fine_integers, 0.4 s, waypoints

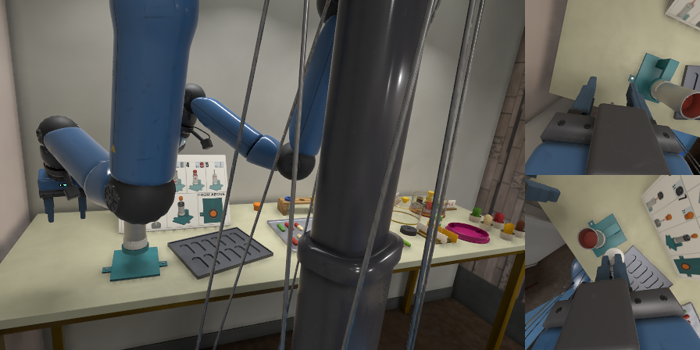R 484 -9 1050, 25 23 -94, 69 -73 0, 9. L 534 217 963, 33 -10 -94, -29 -96 0, 55. Base. Camera -295 436 1298, 65 -72 -26, -72 -68 9
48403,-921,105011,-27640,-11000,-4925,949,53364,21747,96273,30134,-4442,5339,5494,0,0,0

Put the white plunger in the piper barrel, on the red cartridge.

48340,6427,104685,-26427,-13046,-4777,565,53362,21747,96278,30127,-4443,5343,5494,0,7,3
